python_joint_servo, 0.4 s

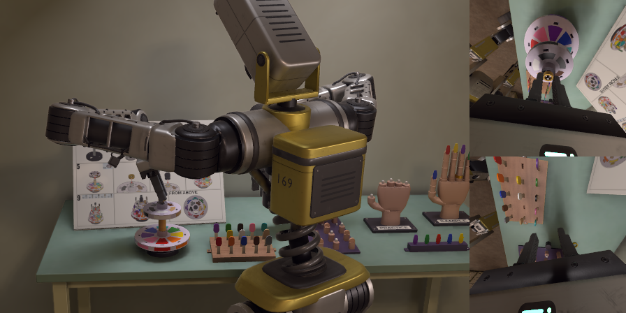R joints 96 52 -107 127 -95 78 -4, 340 -180 152, 0 0 -100, 98 -18 0, 40. L joints 95 35 -106 95 112 -69 111, 425 83 162, -18 -29 -94, 84 -54 0, 19. Torso joints 434. Base. Camera -931 851 774, 76 -57 -31, -59 -81 3
right.servo_j([1.677, 0.910, -1.870, 2.218, -1.650, 1.362, -0.078])
right.gripper.move(0.040)
left.servo_j([1.653, 0.604, -1.841, 1.665, 1.950, -1.198, 1.944])
left.gripper.move(0.019)
torso.move(0.434)
base.move(0.000, 0.000, 0.000)

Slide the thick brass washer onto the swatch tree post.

left.servo_j([1.639, 0.602, -1.846, 1.662, 1.939, -1.186, 1.942])
left.gripper.move(0.013)
